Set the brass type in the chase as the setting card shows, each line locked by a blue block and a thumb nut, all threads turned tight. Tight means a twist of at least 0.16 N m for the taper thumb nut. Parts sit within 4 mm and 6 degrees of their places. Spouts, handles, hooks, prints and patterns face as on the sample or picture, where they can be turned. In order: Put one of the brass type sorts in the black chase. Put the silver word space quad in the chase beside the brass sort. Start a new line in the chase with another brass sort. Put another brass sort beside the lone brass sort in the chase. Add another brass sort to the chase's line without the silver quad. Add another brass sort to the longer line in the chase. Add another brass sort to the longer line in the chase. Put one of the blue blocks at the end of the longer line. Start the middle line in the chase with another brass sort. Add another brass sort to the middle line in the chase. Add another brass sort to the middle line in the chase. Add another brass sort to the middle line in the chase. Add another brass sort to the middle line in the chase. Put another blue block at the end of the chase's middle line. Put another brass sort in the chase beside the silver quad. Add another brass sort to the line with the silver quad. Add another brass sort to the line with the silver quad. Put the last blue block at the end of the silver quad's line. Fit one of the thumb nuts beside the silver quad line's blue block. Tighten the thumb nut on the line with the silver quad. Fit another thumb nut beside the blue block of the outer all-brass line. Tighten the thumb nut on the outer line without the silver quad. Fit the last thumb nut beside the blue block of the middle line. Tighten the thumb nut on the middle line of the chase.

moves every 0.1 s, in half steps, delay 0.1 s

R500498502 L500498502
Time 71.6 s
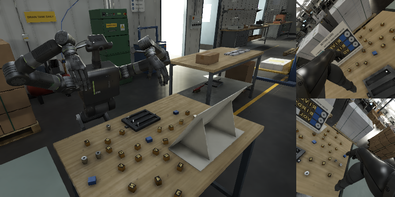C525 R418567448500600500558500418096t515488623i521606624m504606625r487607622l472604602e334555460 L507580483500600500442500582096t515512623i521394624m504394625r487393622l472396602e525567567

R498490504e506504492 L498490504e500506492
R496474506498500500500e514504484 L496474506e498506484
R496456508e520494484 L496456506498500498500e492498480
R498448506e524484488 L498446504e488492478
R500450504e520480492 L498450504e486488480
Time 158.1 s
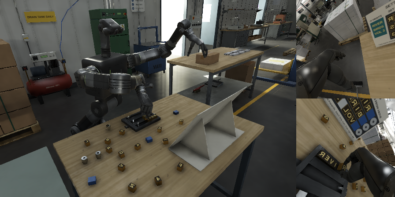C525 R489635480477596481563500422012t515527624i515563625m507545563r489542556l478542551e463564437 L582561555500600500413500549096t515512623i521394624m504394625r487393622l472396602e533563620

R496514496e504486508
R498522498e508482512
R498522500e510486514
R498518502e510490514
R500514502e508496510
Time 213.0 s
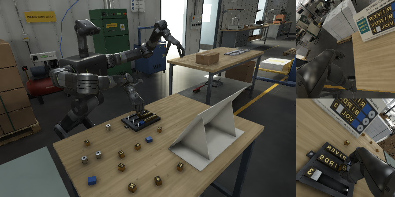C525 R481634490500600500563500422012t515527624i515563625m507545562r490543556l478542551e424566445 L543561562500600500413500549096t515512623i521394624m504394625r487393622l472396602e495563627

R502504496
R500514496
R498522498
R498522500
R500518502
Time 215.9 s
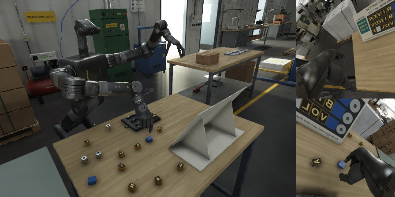C525 R493634443500600500545500410024t515520624i515574626m506543574r490541566l479539560e411567434 L543561562500600500413500549096t515512623i521394624m504394625r487393622l472396602e495563627

R505520470
R500514490
R498504498
hold
hold
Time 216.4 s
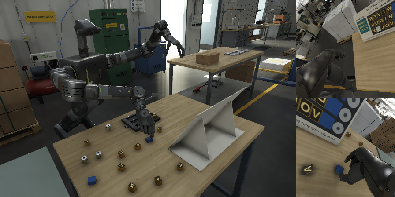C525 R494637439500600500543500410024t515520624i515574626m506543574r490540566l478539560e411569434 L543561562500600500413500549096t515512623i521394624m504394625r487393622l472396602e495563627

hold
R496514500500502500500t501502500i500497500
R496530500t501505500i500495500
R496534500t500504500i500495500
R498526500t500504500i500494500
R498514500t500503500i500494500
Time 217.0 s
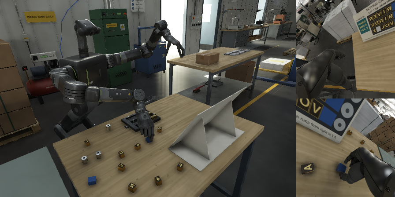C525 R494642439500600500542500409018t515523624i515570626m506543574r490540566l478539560e412572434 L543561562500600500413500549096t515512623i521394624m504394625r487393622l472396602e495563627

Rt500503500i500494500
Rt500504500i500494500
Ri500499499
Rt500504499i501494498
Rt501509498i502489497m500500497r500500497l501501498
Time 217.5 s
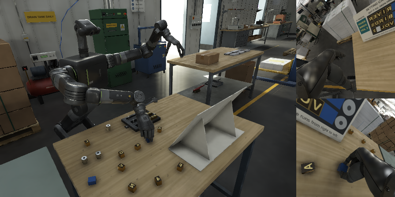C525 R494644439500600500542500409013t515526625i515565626m506543574r490540566l478539560e412573434 L543561562500600500413500549096t515512623i521394624m504394625r487393622l472396602e495563627

Rt501513496i502484495
Rt501514496m500500497r500500497l501501497
R496494500t501515496m500500497r500500497
R498484500i502486496m500500497r500500497l500500498e498484500
R498468502m500500497r500500497l500500498
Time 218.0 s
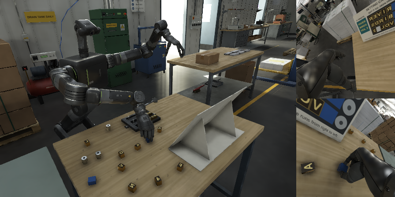C525 R494644439500600500542500409011t515527624i515562625m506544570r490540562l479540557e412573434 L543561562500600500413500549096t515512623i521394624m504394625r487393622l472396602e495563627

R494452514500498500500
R485444528500496500500m500500497r500501497l500501498
R475452554500492500500
R467466575500488500500m500500497r500501497l500501498
R460480597500486500500e506484506
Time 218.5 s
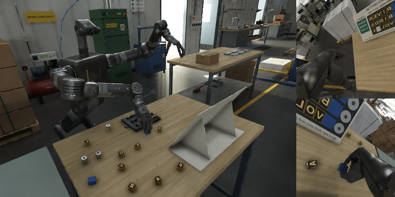C525 R491634445500600500545500411011t515527624i515562626m506544566r490541558l478541554e410567433 L543561562500600500413500549096t515512623i521394624m504394625r487393622l472396602e495563627

R456492611502484500500m500501498r500501498l500501498e514484512
R454500615502484500500
R454500611500484500500
R458502595500486500500
R467506573502488500500
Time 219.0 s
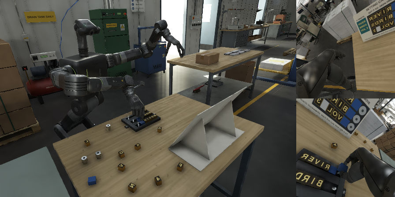C525 R480632474501600500558499418012t515527624i515562626m506545563r490542556l478542551e415564437 L543561562500600500413500549096t515512623i521394624m504394625r487393622l472396602e494563628

R479514548502492500500e522504518
R488518526 L496496498
R494510510
hold
hold
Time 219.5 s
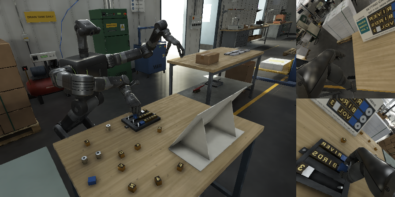C525 R476635486501600500562500422012t515527624i515562626m506545563r490542556l478542551e419566440 L543561562500600500413500549096t515512623i521394624m504394625r487393622l472396602e495563627

R500498498
R500502496
R500512498498500500500
R500520498
R500520500
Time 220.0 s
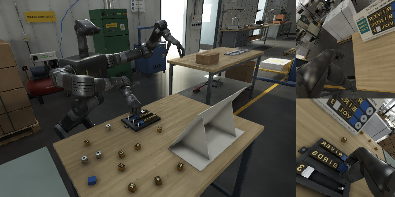C525 R476637486501600499562499422012t515527624i515562626m506545563r490542556l478542551e420567441 L543561562500600500413500549096t515512623i521394624m504394625r487393622l472396602e495563627

R498518502
R498514502
R500508500
R498504500
hold
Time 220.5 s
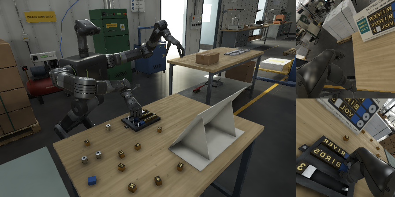C525 R477642486501600499562499422012t515527624i515562626m506545563r490542556l478542551e421570441 L543561562500600500413500549096t515512623i521394624m504394625r487393622l472396602e495563627

hold
R498496498t501511498i502489497r500501500
Rt500504499i500496499
Rt500499500i500501500r500499500
Rt500499500i500501500r500499500
Rt500498500i500502500
R498496500t500498500i500502500
R498486500t500495500i500507500m500500502r500500501l500499501
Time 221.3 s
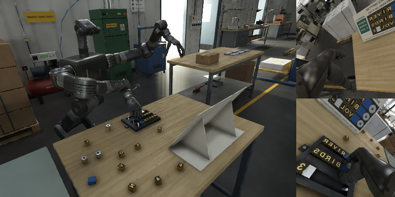C525 R477641486501600499562499422016t515524624i515565626m506545563r490542556l478542551e421570441 L543561562500600500413500549096t515512623i521394624m504394625r487393622l472396602e495563627

R496472498500498500500t500494500i500509500m500499505r500499504l500500503
R490456494500490500500t500497500m500500506r500499507l500499504
R482446488500480500500m500500506e466462475
R472450479500464500500m500500506r500499503l501497504e441460457
R461460471502448500500r500500502l501498503e411472440
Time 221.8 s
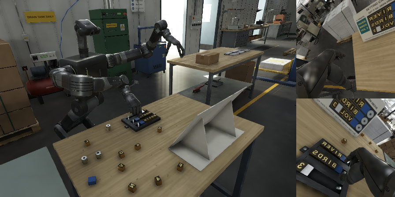C525 R474632484501600499571499429025t515519624i515574626m506544570r491540563l478541555e413563436 L543561562500600500413500549096t515512623i521394624m504394625r487393622l472396602e495563627

R451478463502434500500r500500502l501499503e385490432
R445492457500426500500m500500501e367502436
R441498457500422500500r499500502l500500502e357506445
R441498457500420500500
R447502461500428502500r500500501e380504478 Le502506498
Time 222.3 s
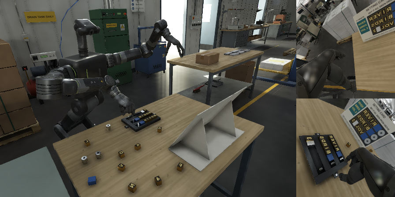C525 R463628475501600500598499479024t515520624i515574626m506544574r490540565l479539559e386561423 L543560562500600500413500549096t515512623i521394624m504394625r487393622l472396602e494562627

R457496465500436500500e406494490 Le500498500
R459498467502440500500
R459498469500442500500
R459498467500440500500
R457498467500438500500e458528501
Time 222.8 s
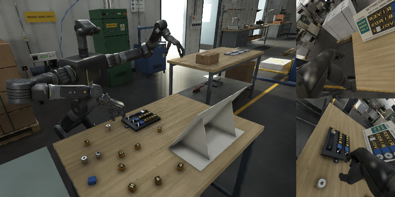C525 R450628466500600501593500538024t515520624i515574626m506544574r490540566l479539560e360563420 L543561562500600500413500549096t515512623i521394624m504394625r487393622l472396602e495563627

R453498467500434500500e468530501
R449498465500428500500
R445496461500422500500
R443498459500418500500
R443498459500418500500
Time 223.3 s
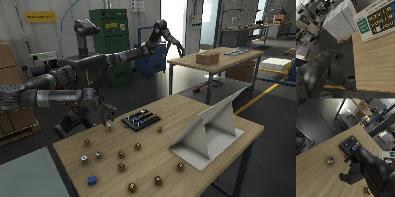C525 R436628455500600501546499589024t515520624i515574626m506544574r490540566l479539560e352570420 L543561562500600500413500549096t515512623i521394624m504394625r487393622l472396602e495563627

R443500459498418502500e520494498
R441500457498418502500
R443500457498418502500
R443502459498420502500
R447508461498424502500
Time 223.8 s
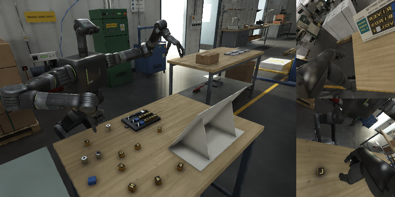C525 R422628444501600501481499598024t515520624i515574626m506544574r490540566l479539560e355570420 L543561562500600500413500549096t515512623i521394624m504394625r487393622l472396602e494562628

R455526467498436502500
R466538475498450502500e510502498
R478538484498468502500
R488526492498484500500
R494512498498494500500
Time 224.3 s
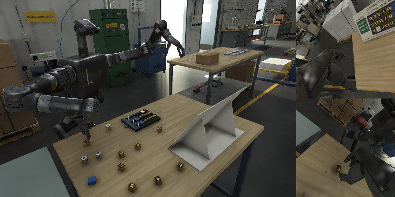C525 R412635436500600501435500576024t515520624i515574626m506544574r490540566l479539560e357571419 L543561562500600500413500549096t515512623i521394624m504394625r487393622l472396602e495563627

hold
hold
hold
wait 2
R498500502
R500500504
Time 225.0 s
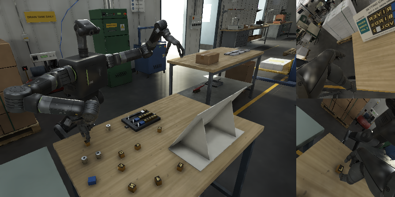C525 R411637436500600500433500575024t515520624i515574626m506544574r490540566l479539560e357571419 L543561562500600500413500549096t515512623i521394624m504394625r487393622l472396602e495563627

hold
hold
hold
R496512500t500504500i500495500
R496524500500502500500t500505500i500494500
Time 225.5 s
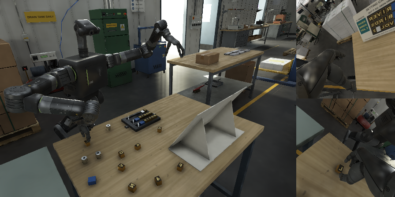C525 R412637436500600500433500575024t515520624i515574626m506544574r490540566l479539560e358572419 L543561562500600500413500549096t515512623i521394624m504394625r487393622l472396602e495563627

R498528502t500505500i500493499
R500522502t500504500i500493499
R498512500t500504500i500494500
Rt500504500
Rt500501500i500502500
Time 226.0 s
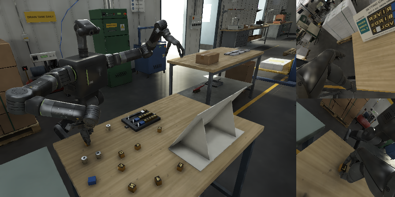C525 R411643436500600500434500575013t515526624i515565626m506544574r490540566l479539560e358573419 L543561562500600500413500549096t515512623i521394624m504394625r487393622l472396602e495563627

Rt501505499i501495498r500500499l500500499
Rt501510498i501489497m500500497r500500497l501500498
Rt501513496i502485495l501500497
Rt501513496i502486496m500500497r500500497
Rt501514496i502486496m500500497r500500497l501500497
R498496502m500500497r500500497
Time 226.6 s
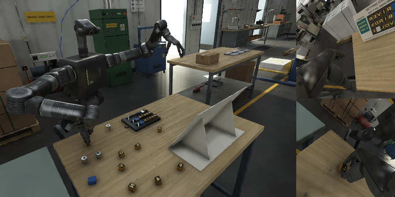C525 R411643436500600500434500575011t515527624i516563625m507544571r490540563l479539557e358573419 L543561562500600500413500549096t515512623i521394624m504394625r487393622l472396602e495563627

R500484502m500500497r500500497l501501498
R500470504m500500497r500500497l500500498
R506454508500508500500
R512444514500518500500m500500497r499501498l500500498
R523444528500534500500
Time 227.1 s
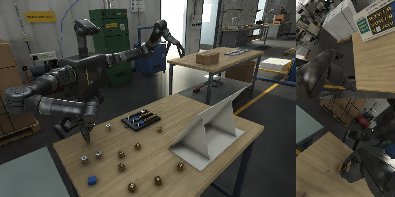C525 R412638437500600500436500577011t515528624i515563625m507544566r491540559l479539554e358572419 L543561562500600500413500549096t515512623i521394624m504394625r487393622l472396602e495563627

R535452541500550500500m500500497r500501498l500501499e496484500
R547468551500566498500e496486502
R555484559500576500500
R557494563502578500500m500501499r499501499l500501499
R557500563502580498500
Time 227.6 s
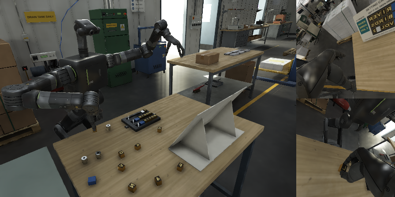C525 R423628448500600499480501598011t515528624i515563625m507544563r490541557l479540552e356569419 L543560562500600500413500549096t515512623i521394624m504394625r487393622l472396602e494562627

R561498563500582498500
R559498563500582498500r500502499l500501500e496492500
R555498561500578498500e504488500
R551498557500572498500e520480500
R549498553498566498500e530478501
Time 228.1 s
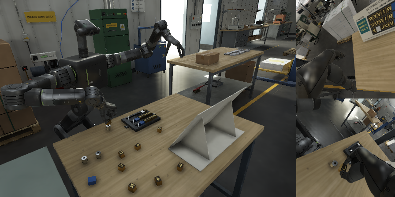C525 R439628464499600500551501586012t515528624i515563625m507545562r490543556l478542551e356568419 L543561562500600500413500549096t515512623i521394624m504394625r487393622l472396602e495563627

R543498547498560498500e538478501
R539498545500554498500e546478501
R539498543500554498500e556486503 Le500504500
R539498545500556498500
R539498545500556498500
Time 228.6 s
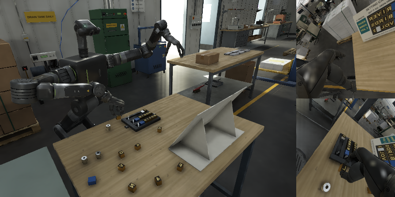C525 R451628476499600499589501546012t515528624i515563625m507545562r490543555l478542551e368563420 L543561562500600500413500549096t515512623i521394624m504394625r487393622l472396602e495563627

R543496549500562498500
R549496553500570498500
R557496557500576498500
R559498561500580498500
R557498561500580498500e644494593
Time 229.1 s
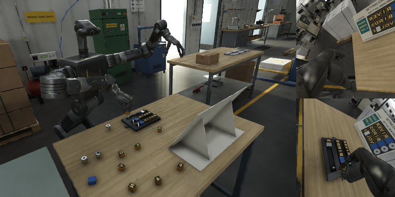C525 R464628490499600500599501488012t515528624i515563625m507545562r490543555l478542551e398562427 L543561562500600500413500549096t515512623i521394624m504394625r487393622l472396602e495563627

R555498561500580500500
R549504555500570500500
R537518545500556500500
R525524528500540500500
R514526514500522498500
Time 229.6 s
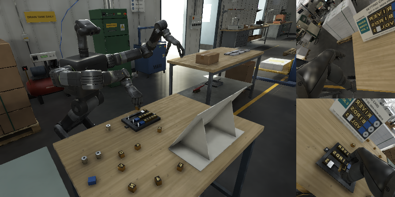C525 R478630505499600500571500430012t515528624i515563625m507545562r490543555l478542551e429564452 L543561562500600500413500549096t515512623i521394624m504394625r487393622l472396602e495563627

R504518504498510498500
R498508500
R498500500500500500500
hold
hold
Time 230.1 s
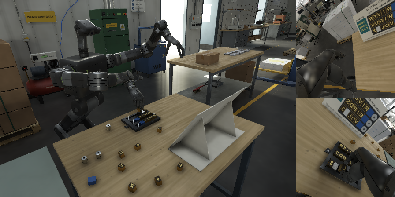C525 R480634507500600499563500422012t515528624i515563625m507545562r490543555l478542551e433568457 L543561562500600500413500549096t515512623i521394624m504394625r487393622l472396602e495563627

hold
hold
R496496498
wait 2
R498498498
R498500498
R500504496500498500500
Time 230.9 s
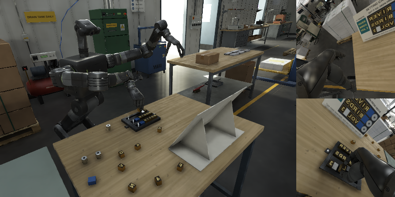C525 R480634507500600499563500422012t515528624i515563625m507545562r490543555l478542551e433568456 L543561562500600500413500549096t515512623i521394624m504394625r487393622l472396602e495563627

R500514498e502502502
R500522500
R500520500
R498516500
R498514502
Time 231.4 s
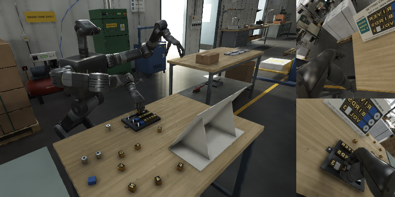C525 R481639506500600499564500423012t515527624i515563625m507545562r490543555l478542551e433569457 L543561562500600500413500549096t515512623i521394624m504394625r487393622l472396602e495563627

R498512500
hold
hold
hold
Rt500511497i502490497
R498496500t500504499i501496499
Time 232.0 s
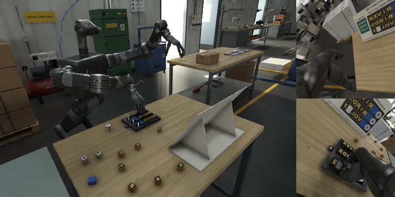C525 R481641507500600499564500423012t515527624i515563625m507545562r490543555l478542551e434571457 L543561562500600500413500549096t515512623i521394624m504394625r487393622l472396602e495563627

Rt500499500i500501500
Rt500499500
Rt500498500i499502500
R498496498t500498500i500502500
R498484498t500495500i500507500m500499502r500499501l500499501
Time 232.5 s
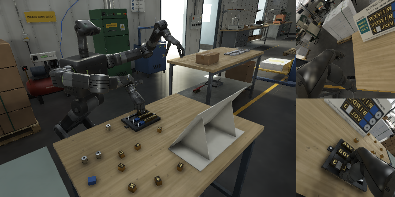C525 R481641507500600499564500423015t515525624i515565625m507545562r490543555l478542551e434571457 L543561562500600500413500549096t515512623i521394624m504394625r487393622l472396602e495563627

R496470496t500494500i500507500m500499506r500499502l500500503
R492454482t500496500i500506500m500500507r500498506l500499504
R489446460t500499500m500500506r500499504e473464466
R483454430500502500500m499500506r500499506l501498505e455468445
R478470406r500499505l501499503e439476433
